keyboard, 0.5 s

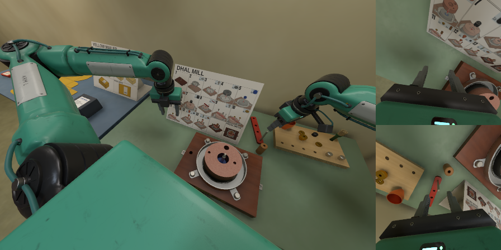R 372 409 337, -7 98 17, -93 0 -37, 44. L -77 383 395, 3 100 8, 99 -1 -13, 54. Base. Camera 549, 0 76 64, 100 0 0

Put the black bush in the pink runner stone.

R> d3 f74 w70 i3 e23 j1 L> a52 f3 w106 i2 e4
